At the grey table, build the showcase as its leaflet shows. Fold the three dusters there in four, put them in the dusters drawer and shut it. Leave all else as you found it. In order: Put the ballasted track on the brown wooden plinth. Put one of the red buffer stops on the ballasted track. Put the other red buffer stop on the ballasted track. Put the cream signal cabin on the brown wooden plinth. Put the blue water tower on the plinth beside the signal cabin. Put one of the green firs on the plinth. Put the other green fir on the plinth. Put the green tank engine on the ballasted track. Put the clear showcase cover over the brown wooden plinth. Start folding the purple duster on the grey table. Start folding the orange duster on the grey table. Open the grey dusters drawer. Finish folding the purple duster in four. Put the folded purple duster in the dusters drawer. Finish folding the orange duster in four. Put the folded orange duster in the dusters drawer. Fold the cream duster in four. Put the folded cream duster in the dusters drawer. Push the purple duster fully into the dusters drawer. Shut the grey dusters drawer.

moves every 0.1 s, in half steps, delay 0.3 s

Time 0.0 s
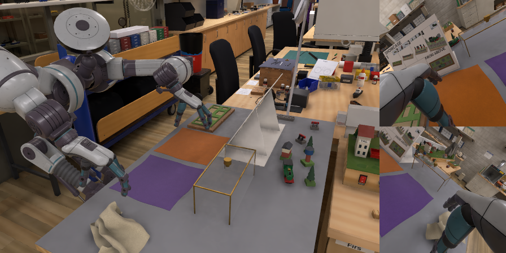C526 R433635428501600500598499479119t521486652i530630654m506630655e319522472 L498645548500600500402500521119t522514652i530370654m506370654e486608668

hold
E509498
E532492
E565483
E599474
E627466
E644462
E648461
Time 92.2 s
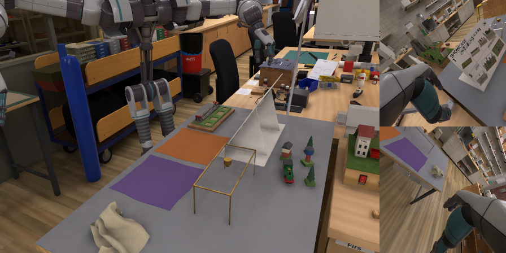C526 R329597482470595489572515432119t521486652i530630654m506630655e288507604 L595598641500600500440500580035t521480653i521404655m509446593e582536778

R541510504509486486500e500538484
R541508504509486486500e501536483
R538504504508486488500e502532485
R538502501505486488500e504528483
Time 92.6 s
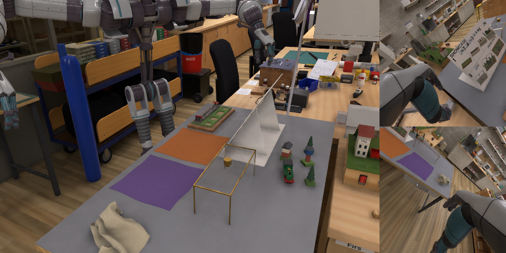C526 R336601483479598494579513440119t521486652i530630654m506630655e288516601 L595598641500600500440500580035t521480653i521404655m509446593e582536778

R537504503505486488500e505524485 L500502500
R534496500505488488500e505522485
R531498502505488490500e505520485
R530494501503490492500e504518489
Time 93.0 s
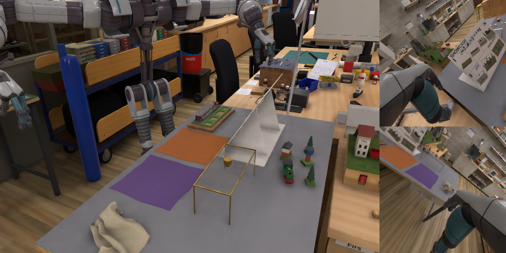C526 R345602484490599497586507450119t521486652i530630654m506630655e289521598 L595598641500600500440500580035t521480653i521404655m509446593e582536778

R525496502502490493500
R521498500502492493500
R516496500502494493500
R513498499502494496500
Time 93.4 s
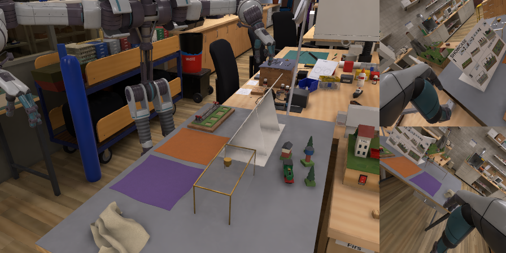C526 R352601484496600499590503457119t521486652i530630654m506630655e290525595 L595598641500600500440500580035t521480653i521404655m509446593e582536778

R508498501500496497500
R506498500
hold
hold
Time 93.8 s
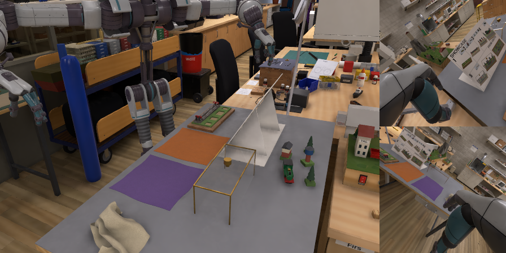C526 R355601484500600500592500461119t521486652i530630654m506630655e290526594 L595598641500600500440500580035t521480653i521404655m509446593e582536778

hold
B500499501
B499498503
B499495507
B498492511
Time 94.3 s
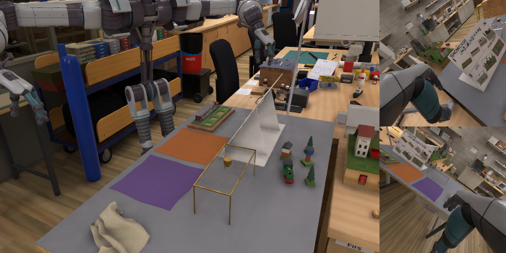C526 R355601484500600500592500461119t521486652i530630654m506630655e290526594 L595598641500600500440500580035t521480653i521404655m509446593e582536778

B498489514
B497487518
B497485521
B496482525
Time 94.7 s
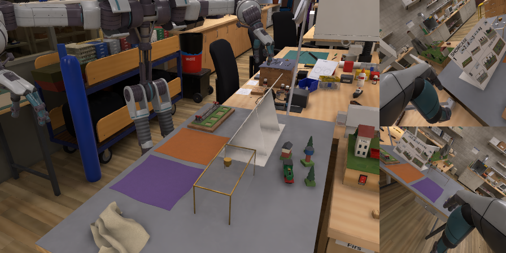C526 R358600481500600500593500464119t521486652i530630654m506630655e290526588 L594598645500600500438500578035t521480653i521404655m509446593e576536781

B495480528
B495478531
B495476534
B495473537
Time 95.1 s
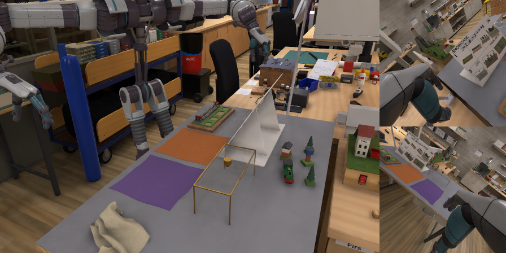C526 R366600473500600500595500470119t521486652i530630654m506630655e291526576 L590598652500600500432500574035t521480653i521404655m509446593e563536787

B494471540
B494469542
B493467545
B493465547
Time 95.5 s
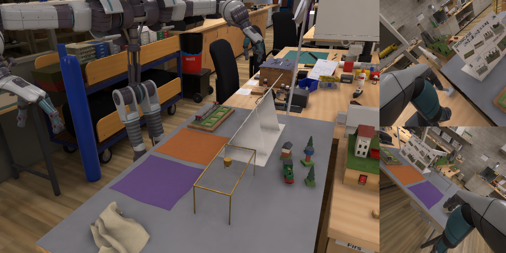C526 R380601460500600500598500482119t521486652i530630654m506630655e293526556 L581598665500600500424500565035t521480653i521404655m509446593e542536795

B493464550
B493463551
B492462553
B492460554
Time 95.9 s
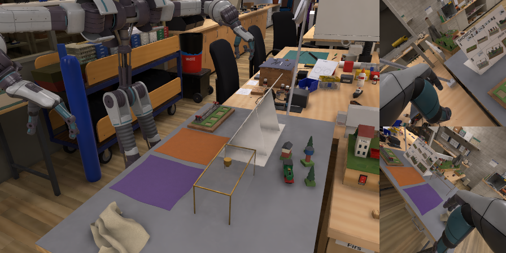C526 R395600450500600500600500493119t521486652i530630654m506630655e299526532 L571598677500600500417500556035t521480653i521404655m509446593e513536801

B492459556
B493458557
B492458558
B492458559
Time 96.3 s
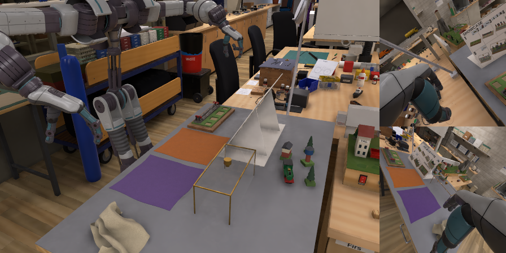C526 R417600438500600500600500509119t521486652i530630654m506630655e309526504 L556598690500600500409500542035t521480653i521404655m509446593e480536804

B492457559
B492457559
B492457559
B492457559
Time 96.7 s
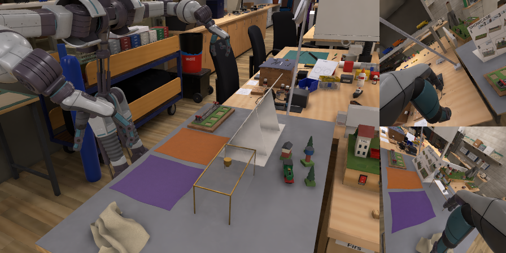C526 R447600430500600500596500527119t521486652i530630654m506630655e326526477 L535598703500600500403500524035t521480653i521404655m509446593e444536801

B492457559
B492458558
B492458558
B492459556
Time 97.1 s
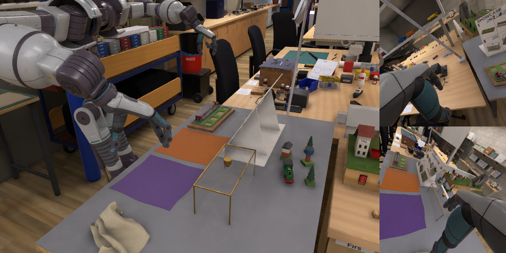C526 R470601426500600500591500541119t521486652i530630654m506630655e346526453 L518598710500600500400500510035t521480653i521404655m509446593e408536792

B492460555
B493462553
B493463552
B493464550
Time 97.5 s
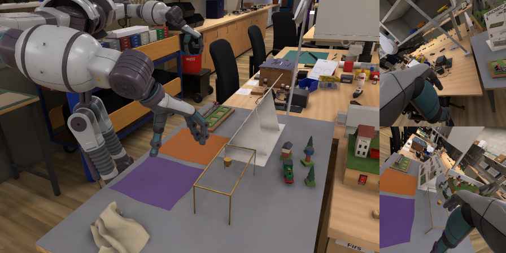C526 R496601427500600500583500555119t521486652i530630654m506630655e370526433 L497598714500600500400500494035t521480653i521404655m509446593e376536778

B493465547
B493467545
B494469543
B494471540
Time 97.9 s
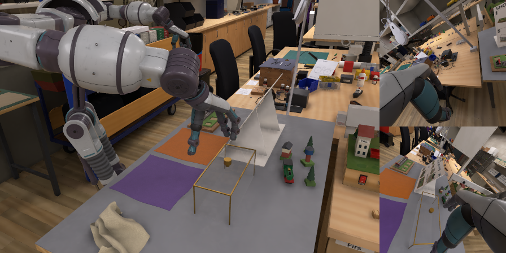C526 R519601432500600500574500567119t521486652i530630654m506630655e393526419 L479598716500600500402500479035t521480653i521404655m509446593e349536761

B494473537
B495475534
B495477532
B496479529
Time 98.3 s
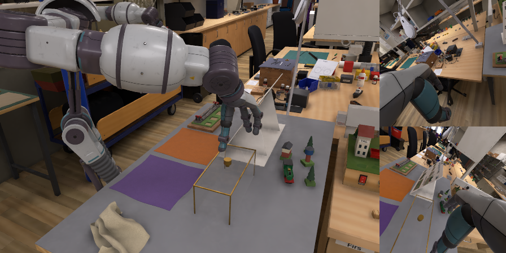C526 R537601437500600500566500575119t521486652i530630654m506630655e413526410 L464598715500600500405500468035t521480653i521404655m509446593e330536745

B496482525
B497484521
B497487518
B497490515
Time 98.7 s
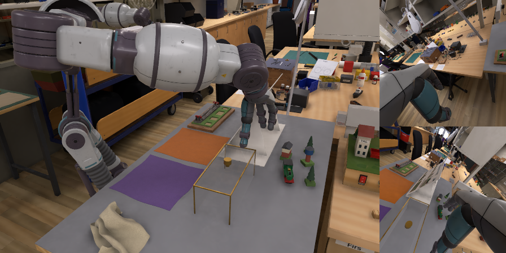C526 R550601443500600500559500580119t521486652i530630654m506630655e428526406 L453598713500600500408500460035t521480653i521404655m509446593e317536732

B498492511
B499494507
B499497504
hold
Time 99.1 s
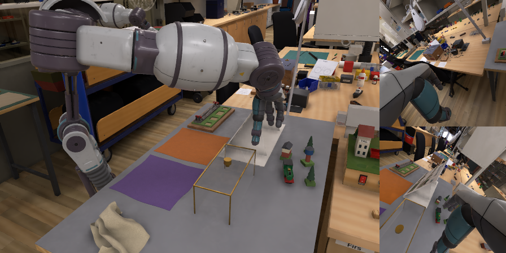C526 R556601446500600500556500583119t521486652i530630654m506630655e436526404 L448598712500600500410500456035t521480653i521404655m509446593e311536725

hold
hold
hold
hold
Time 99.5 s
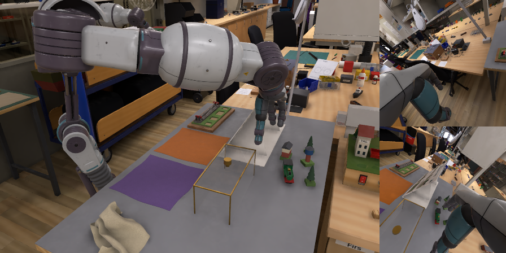C526 R557601446500600500555500583119t521486652i530630654m506630655e438526403 L447598712500600500410500455035t521480653i521404655m509446593e310536724

hold
E490499
E465498
E432496
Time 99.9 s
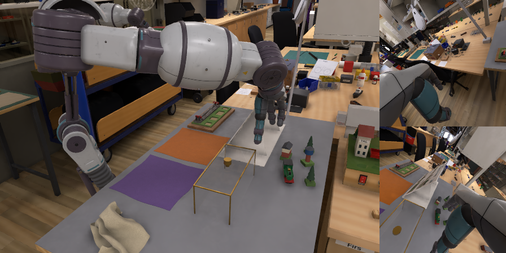C526 R557601446500600500555500583119t521486652i530630654m506630655e437526403 L447598712500600500410500455035t521480653i521404655m509446593e310536724

E403494
E390493
E398494
E425496
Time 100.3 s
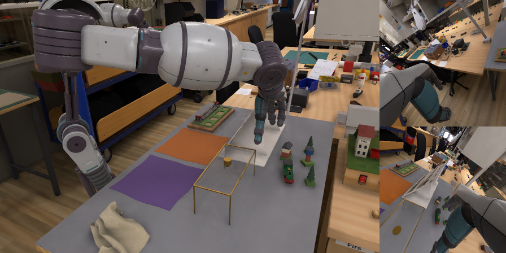C526 R557601447500600500555500583119t521486652i530630654m506630655e437526403 L447598712500600500410500455035t521480653i521404655m509446593e310536724

hold
hold
hold
hold
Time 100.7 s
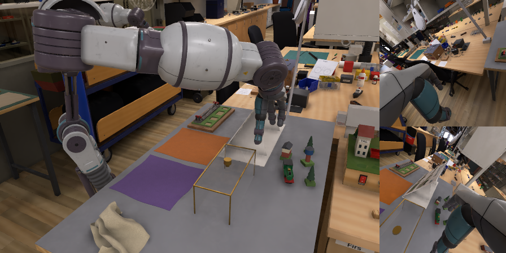C526 R557601447500600500555500583119t521486652i530630654m506630655e437526403 L447598712500600500410500455035t521480653i521404655m509446593e310536724

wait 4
Ri501500500m501500500
Ri503500500m502500500
Ri503500500m503500500
hold
hold
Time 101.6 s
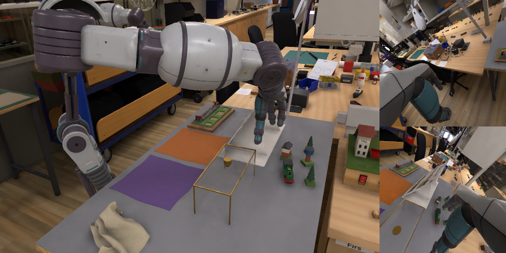C526 R557601447500600500555500583119t521486652i530629654m506630655e437526403 L447598712500600500410500455035t521480653i521404655m509446593e310536724

hold
Ri501500500
Ri501498501
R508504507t500501500
R517510515502500502500t500505501i500495501m500498500
R532520529502498504500t500501500i500498500
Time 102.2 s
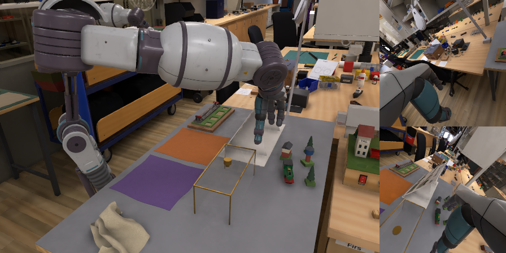C526 R557601447500600500555500583119t521486652i534629654m509630655e437526403 L447598712500600500410500455035t521480653i521404655m509446593e310536724

R543528539504498506500t500503501i500498500m500495500
R552534550504498506500t500505501i500496500m500495500
R558536553504498506500t500506501m500495500
R560538555504498506500t500506500i500496500m500495500
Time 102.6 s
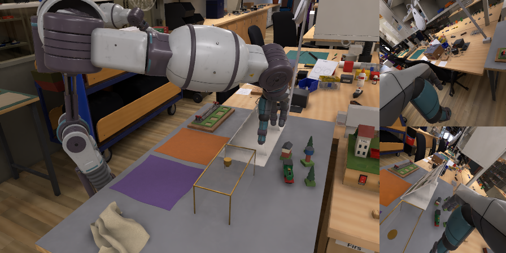C526 R562604452497600502554500584117t522489652i534625655m509628654e445529406 L447598712500600500410500455035t521480653i521404655m509446593e310536724

R560538555506498506500t500504500i500496500m500495500
R558538557506498506500t500504500i500496500m500495500
R556538556504498506500t500505500i500496500m500495500
R552540560504500504500i500496500m500495500
